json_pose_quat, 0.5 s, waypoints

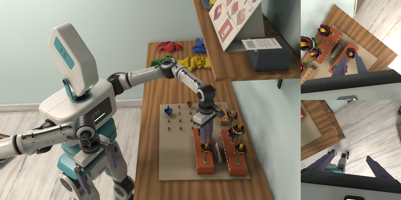R 384 -217 341, 0 0 -100, 0 -100 0, 128. L 588 259 238, 8 -2 -100, -19 -98 0, 32. Base. Camera 945 -559 1164, -50 61 -61, 80 59 -8
{"right": {"position": [0.384, -0.217, 0.341], "rotation": [0.000, -1.000, 0.001, 0.000], "gripper": 0.128}, "left": {"position": [0.588, 0.259, 0.238], "rotation": [0.004, 0.995, -0.096, 0.039], "gripper": 0.032}, "base": [0.000, 0.000, 0.000]}

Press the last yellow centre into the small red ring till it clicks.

{"left": {"position": [0.514, 0.283, 0.310], "rotation": [0.008, 0.994, -0.096, 0.058], "gripper": 0.080}}
